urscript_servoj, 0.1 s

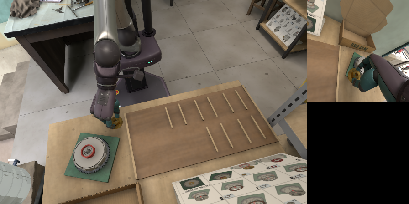R joints 27 16 17 86 -24 46 33, 590 -149 130, 0 0 -100, 84 -54 0, 12, tips 15 28 124, 15 65 125, 6 45 63, -10 42 56, -22 41 51. Torso joints 475. Camera 911 -68 689, -53 11 -84, 29 95 -6
servoj([0.4684, 0.2841, 0.2960, 1.4958, -0.4172, 0.7996, 0.5684])
rq_move(222)
set_thumb([0.015, 0.028, 0.124])
set_index([0.015, 0.065, 0.125])
set_middle([0.006, 0.045, 0.063])
set_ring([-0.010, 0.042, 0.056])
set_little([-0.022, 0.041, 0.051])
set_torso([0.475])

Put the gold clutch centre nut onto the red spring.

servoj([0.5727, 0.4103, 0.3221, 1.3362, -0.3893, 0.8088, 0.4396])
rq_move(255)
set_thumb([0.016, 0.034, 0.122])
set_index([0.016, 0.059, 0.123])
set_ring([-0.011, 0.042, 0.056])
set_little([-0.021, 0.041, 0.051])
